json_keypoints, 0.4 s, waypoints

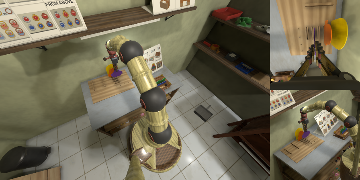R 748 -7 166, 1 0 -100, 100 -6 1, 2. Base. Camera 42 159 873, 46 -26 -85, -49 -87 0
{"arm": {"points": [747.0, -7.4, 286.5, 737.3, -6.7, 166.4, 759.1, -8.0, 166.6]}, "base": [0.0, 0.0, 0.000]}

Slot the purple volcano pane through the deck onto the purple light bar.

{"arm": {"points": [636.7, -124.8, 304.6, 627.1, -124.7, 184.6, 647.1, -125.4, 184.7]}, "base": [0.0, 0.1, 0.000]}
